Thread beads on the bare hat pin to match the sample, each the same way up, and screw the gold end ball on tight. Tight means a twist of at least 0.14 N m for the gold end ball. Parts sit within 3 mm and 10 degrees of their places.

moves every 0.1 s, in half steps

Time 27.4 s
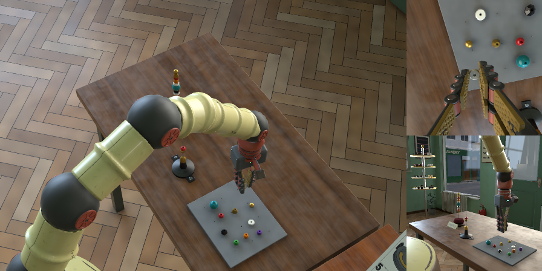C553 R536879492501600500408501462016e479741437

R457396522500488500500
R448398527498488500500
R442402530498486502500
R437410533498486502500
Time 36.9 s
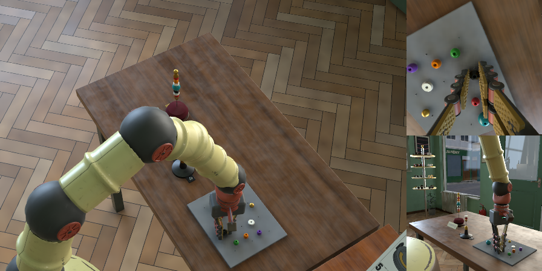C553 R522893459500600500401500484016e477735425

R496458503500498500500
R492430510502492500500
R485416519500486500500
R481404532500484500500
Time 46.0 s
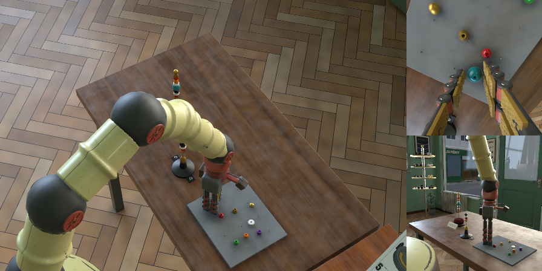C553 R515892481500600500457500410028e472738436

hold
hold
hold
hold
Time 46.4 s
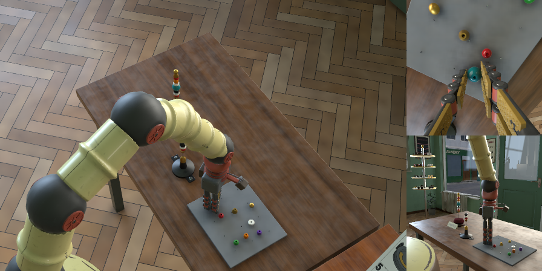C553 R515892481500600500457500410023e472738436

hold
hold
hold
R498478498
R498454500
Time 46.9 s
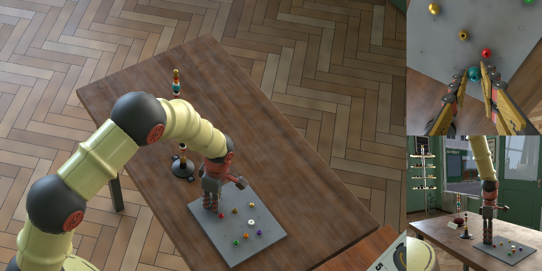C553 R515891481500600500457500410023e471737435

R493424507500506500500
R488406514500512500500
R482392523500514500500
R477388532498516500500
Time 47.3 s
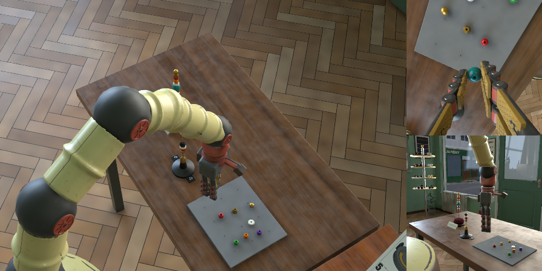C553 R513873484501600501451501413023e463727430

R471392542498516500500
R468396548500516502500
R463400555500516502500
R458404560500516502500
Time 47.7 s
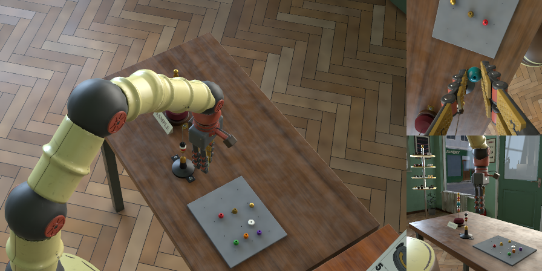C553 R506852493501600500441501419023e454718427

R453414569500514502500
R450426574500514502500
R450444572500516502500
R454462565500516500500
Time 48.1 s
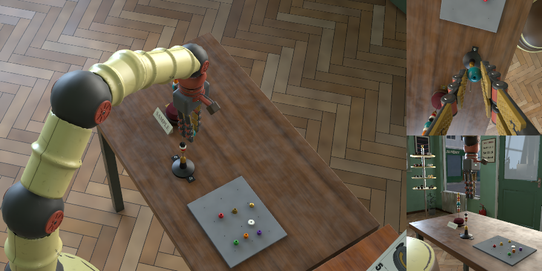C553 R496837508501600500432500426023e447716430

R467480546500516500500
R481490530502514502500
R492496510502508502500
R498496500
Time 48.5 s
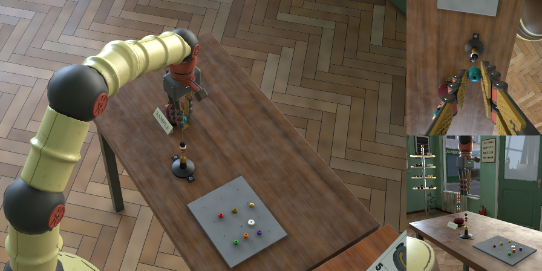C553 R491834516500600500426500433023e446717433

hold
hold
hold
hold
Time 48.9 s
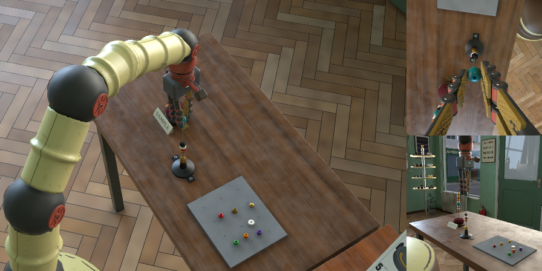C553 R490835516500600500426500433023e446717433

hold
R503496495
hold
hold
hold
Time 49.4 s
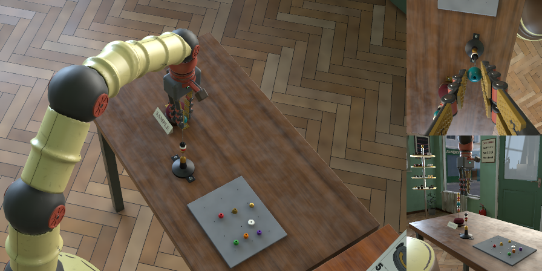C553 R491834516500600500426500433023e446717433

R500508498
R499518496
R499520496
R502512498
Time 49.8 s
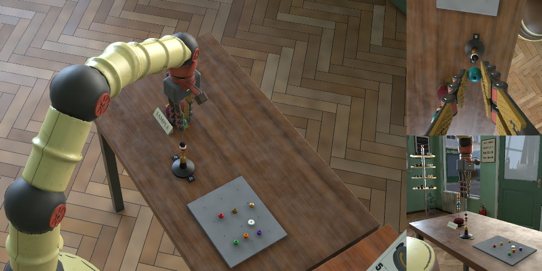C553 R491838516500600500426500433023e446718434

R501510496
R499510496
R499520496
R500532498
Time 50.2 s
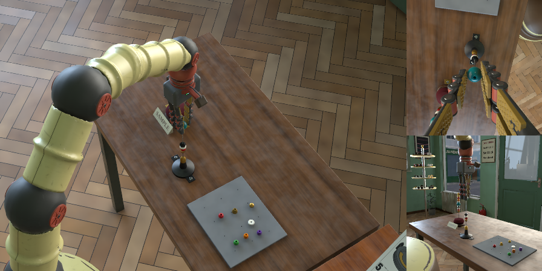C553 R491842516500600500426500433023e447719435

R502550498
R502562498
R502562498
R500552498
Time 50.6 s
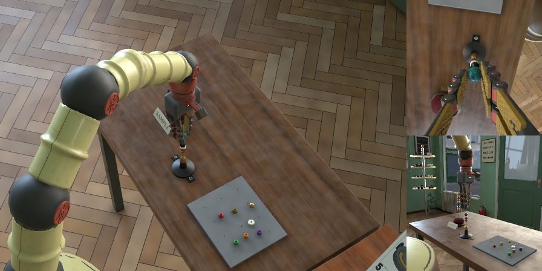C553 R491855516500600500426500433023e450723440

R502534498
R502518498500500500516
hold
hold
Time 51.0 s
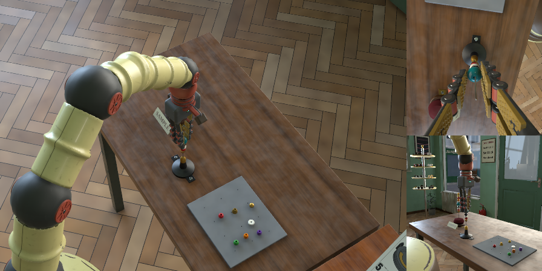C553 R491859516500600499426500433023e451726442

hold
hold
hold
R499498496
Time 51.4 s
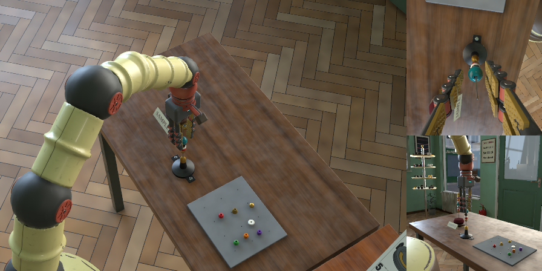C553 R491859516500600500426500433039e451726442

hold
hold
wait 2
R512496486
R523498472500498500500
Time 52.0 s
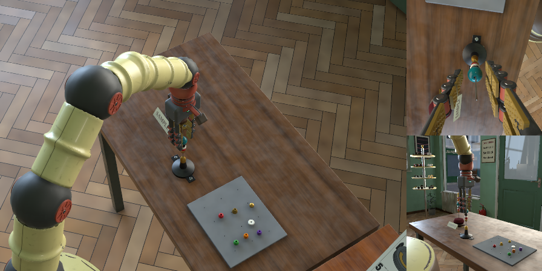C553 R492859515500600500426500433039e451726441

R541502454502486500500
R555510442502470500491
R564516434500462500500
R566522434500462500500
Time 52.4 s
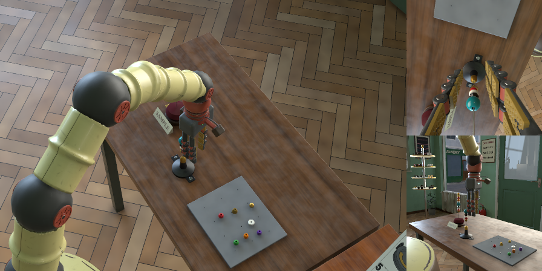C553 R502862505500600500439500421039e456725437

R566526434500462500500
R568528433500462498500
R568530433500460498500
R566532436500460498500
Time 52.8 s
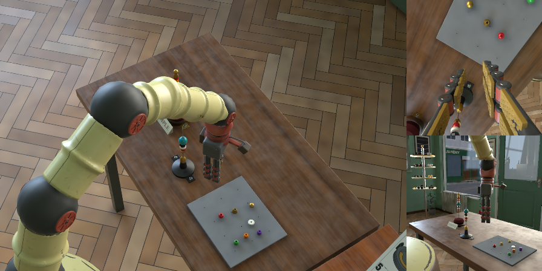C553 R516868491500600500464500407030e465728433

R566532438500462498500
R564534438500462498500
R564536436500462500500
R562538438500462500500
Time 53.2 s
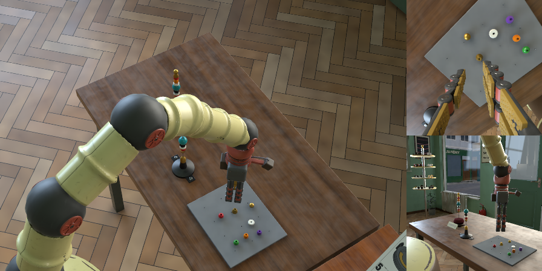C553 R531876479499600500491500400030e474733429

R558534445500462498500
R548530451500460498500
R533520466500460498500
R521512478500464498500
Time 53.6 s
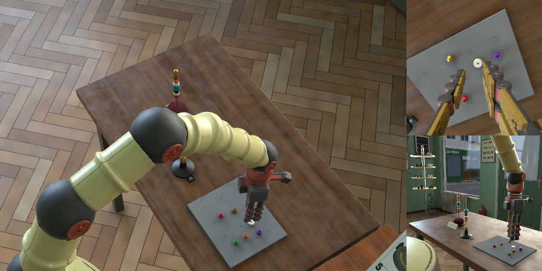C553 R542883469499600500520500402030e482738426

R508504490500478498500
R499500496500492498500
hold
hold
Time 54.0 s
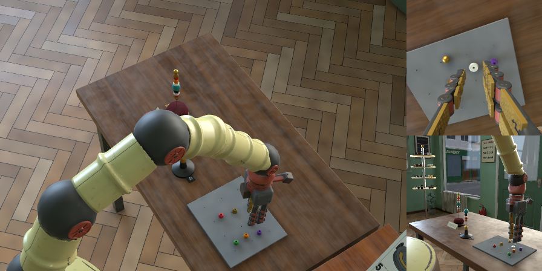C553 R543884467500600500529500404030e483738425

hold
R498496500
R496494501
hold
R496496501
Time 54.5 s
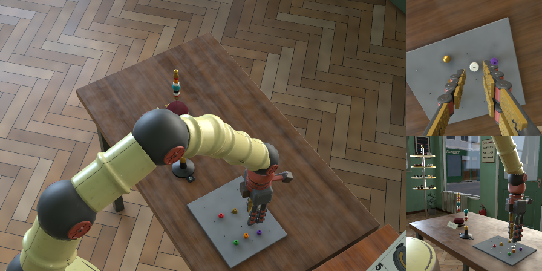C553 R543884468500600500529500404030e483738425

Re510498508
hold
hold
R496514501
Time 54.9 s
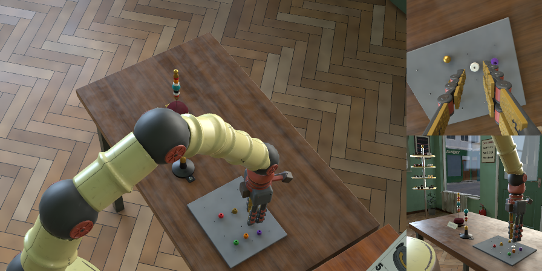C553 R543884468500600500529500404030e483738426

R496532501
R496542499
R500534500
R498522498
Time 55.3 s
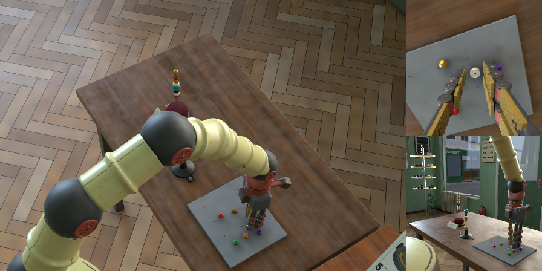C553 R543893468500600500529500404030e486743428

R498512498
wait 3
R498498500500500500470
hold
hold
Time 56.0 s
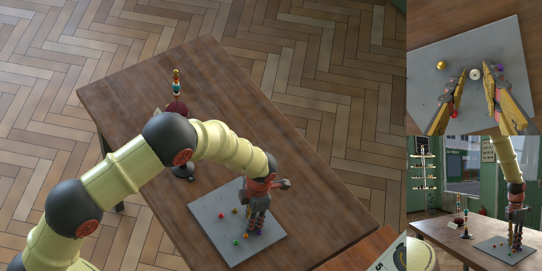C553 R543894468500600500529500404030e487744428

hold
hold
hold
hold
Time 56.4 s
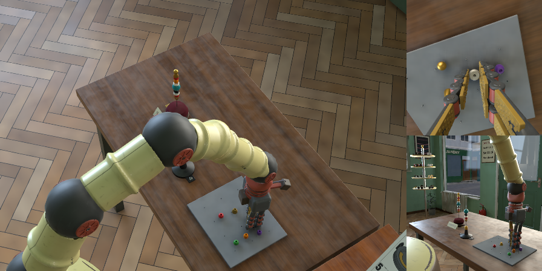C553 R543894468500600500529500404017e487744428

hold
hold
hold
hold
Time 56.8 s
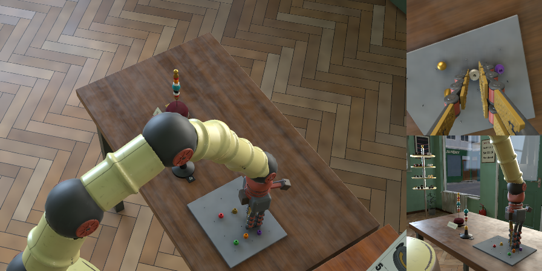C553 R543894468500600500529500404016e487744428

hold
R496478499
R492456501500502500500
R488428510500514500500
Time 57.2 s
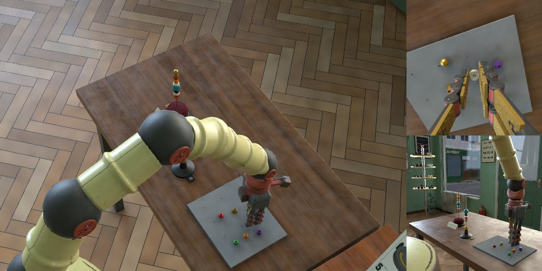C553 R542889468500600500528500404016e485741427

R477410518500526500500
R469400530500534500500
R458400538500534500500
R451404545498534502500
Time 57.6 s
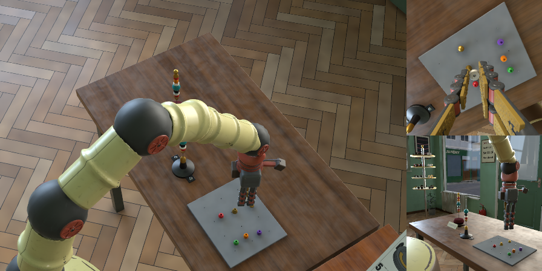C553 R535869475501600500505500400016e475730425

R444410550498534502500
R441416555500536502500
R437422558500536502500
R433426560500534502500
